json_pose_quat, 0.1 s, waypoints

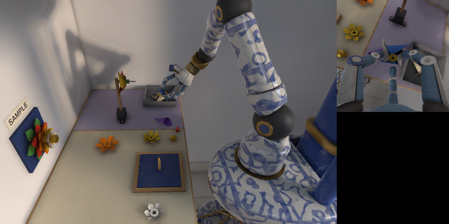R 328 -399 117, 66 3 -75, -15 -97 -17, 44, tips 0 -32 146, 27 16 147, -23 14 146. Base. Camera 413 467 660, -8 -80 -59, -100 10 0
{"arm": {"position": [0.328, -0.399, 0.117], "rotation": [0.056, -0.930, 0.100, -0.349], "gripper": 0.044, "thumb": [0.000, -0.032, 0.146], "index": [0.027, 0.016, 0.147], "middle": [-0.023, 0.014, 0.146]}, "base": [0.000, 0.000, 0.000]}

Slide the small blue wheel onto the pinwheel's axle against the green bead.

{"arm": {"position": [0.354, -0.395, 0.134], "rotation": [0.086, -0.864, 0.137, -0.477], "gripper": 0.029, "thumb": [0.000, -0.028, 0.146], "index": [0.024, 0.013, 0.146]}}
